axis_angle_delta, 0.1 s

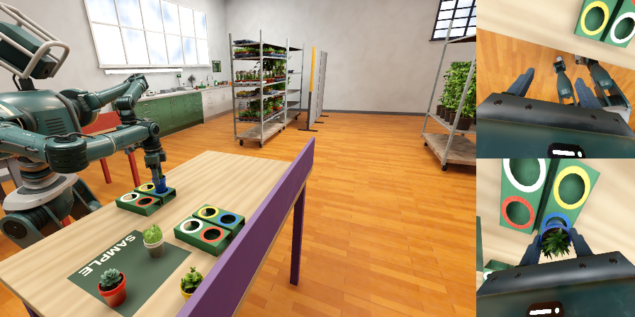R 458 -51 99, 0 3 -100, -9 100 3, 54. L 316 120 178, 0 0 -100, -48 -87 0, 80. Base. Camera 765 -913 501, 3 93 -36, 100 -5 -4

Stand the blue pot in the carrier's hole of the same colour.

right position: 0.1 0.0 -2.3; gripper: 5.1
left position: 0.0 0.0 0.0
base: 0.0 0.0 0.0
